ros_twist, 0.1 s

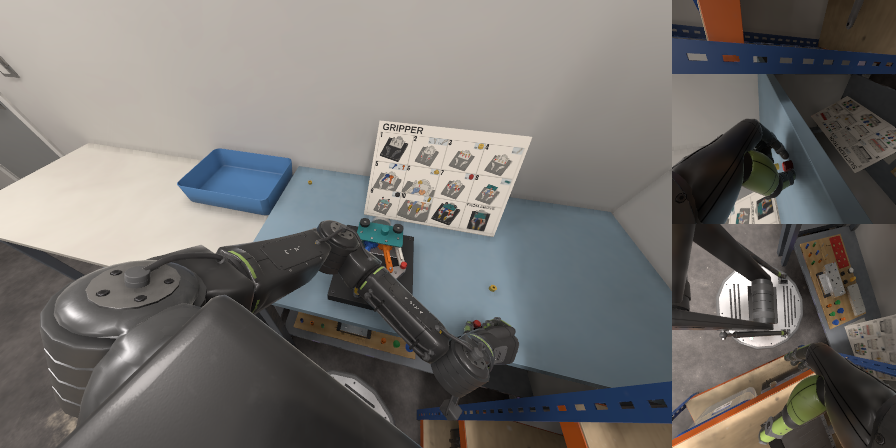R 1 -253 755, -43 -49 -76, 48 59 -65, 96, tips 15 -12 123, 21 106 124, 4 106 125, -13 107 122, -28 104 102. L 403 -152 862, 71 20 -67, -29 96 -1, 8, tips 14 -30 124, 15 -63 125, 6 -44 67, -10 -41 60, -21 -41 54. Base. Head 33 49. Camera 85 41 1424, 55 36 -76, 55 -84 0

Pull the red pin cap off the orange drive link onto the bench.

right_twist: {linear: {x: 0.000, y: 0.000, z: 0.000}, angular: {x: 0.00, y: 0.00, z: 0.00}}
right_gripper: {position: 0.096}
right_thumb: {thumb_x: 0.000, thumb_y: 0.000, thumb_z: 0.000}
right_index: {index_x: 0.000, index_y: 0.000, index_z: 0.000}
right_middle: {middle_x: 0.000, middle_y: 0.000, middle_z: 0.000}
right_ring: {ring_x: 0.000, ring_y: 0.000, ring_z: 0.000}
right_little: {little_x: 0.000, little_y: 0.000, little_z: 0.000}
left_twist: {linear: {x: -0.013, y: -0.014, z: 0.016}, angular: {x: 0.00, y: 0.00, z: 0.00}}
left_gripper: {position: 0.009}
left_thumb: {thumb_x: 0.000, thumb_y: 0.000, thumb_z: 0.000}
left_index: {index_x: 0.000, index_y: 0.000, index_z: 0.000}
left_middle: {middle_x: 0.000, middle_y: 0.000, middle_z: 0.000}
left_ring: {ring_x: 0.000, ring_y: 0.000, ring_z: 0.000}
left_little: {little_x: 0.000, little_y: 0.000, little_z: 0.000}
cmd_vel: {linear: {x: 0.000, y: 0.000}, angular: {z: 0.00}}
head: {pan: 0.00, tilt: 0.00}
